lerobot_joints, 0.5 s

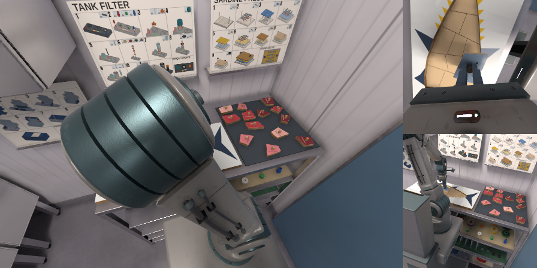R joints -88 21 -72 130 16 44 77, 389 118 96, 4 -14 -99, -95 -31 0, 11. Torso joints 532. Base. Head -17 49. Camera -2 127 641, 63 -19 -75, -29 -96 0
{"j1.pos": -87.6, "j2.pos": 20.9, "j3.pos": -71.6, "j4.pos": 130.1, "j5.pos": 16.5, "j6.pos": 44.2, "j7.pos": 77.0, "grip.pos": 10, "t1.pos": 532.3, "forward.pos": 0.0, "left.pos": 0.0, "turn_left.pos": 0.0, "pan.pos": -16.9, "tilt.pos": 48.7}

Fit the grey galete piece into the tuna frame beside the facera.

{"j1.pos": -91.9, "j2.pos": 31.6, "j3.pos": -63.5, "j4.pos": 118.0, "j5.pos": 25.9, "j6.pos": 52.1, "j7.pos": 88.0, "grip.pos": 0, "t1.pos": 531.4, "forward.pos": 0.0, "left.pos": 0.1, "turn_left.pos": 0.0, "pan.pos": -16.9, "tilt.pos": 48.7}
